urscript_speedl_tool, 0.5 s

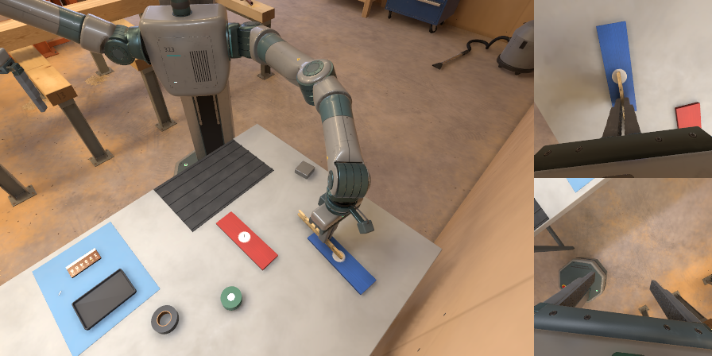R -724 520 691, 0 100 0, -100 0 -8, 128. L 160 724 386, -3 100 4, -80 0 -60, 6. Base. Camera 1608, 0 77 63, 100 0 0

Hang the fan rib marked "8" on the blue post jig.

speedl(in_tool([0.000, 0.000, 0.000, 0.00, 0.00, 0.00]), a=5) # right
rq_move(0) # right
speedl(in_tool([0.004, 0.000, 0.000, 0.00, 0.00, 0.00]), a=5) # left
rq_move(245) # left
set_base([0.000, 0.000, 0.000])
